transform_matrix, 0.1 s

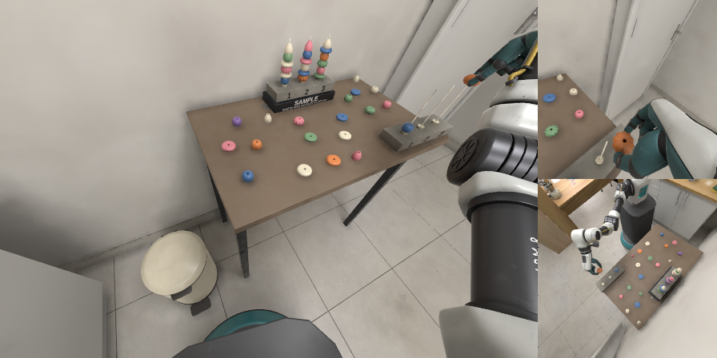R 579 -679 207, 26 19 -95, 59 -81 0, 19, tips 15 23 125, 15 69 125, 7 45 63, -10 43 56, -22 42 51. Base. Head -14 37. Camera 207 -27 409, 59 -19 -79, -24 -97 6
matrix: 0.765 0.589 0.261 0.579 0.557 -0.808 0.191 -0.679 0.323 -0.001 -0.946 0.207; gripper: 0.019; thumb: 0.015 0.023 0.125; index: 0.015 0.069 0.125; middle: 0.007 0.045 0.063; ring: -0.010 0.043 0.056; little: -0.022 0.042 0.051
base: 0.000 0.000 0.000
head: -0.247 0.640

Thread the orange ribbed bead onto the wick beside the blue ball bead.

matrix: 0.764 0.590 0.261 0.579 0.556 -0.808 0.196 -0.679 0.326 -0.004 -0.945 0.207; gripper: 0.004; thumb: 0.016 0.036 0.122; index: 0.016 0.058 0.123; middle: 0.007 0.044 0.063; ring: -0.010 0.042 0.056; little: -0.021 0.041 0.052
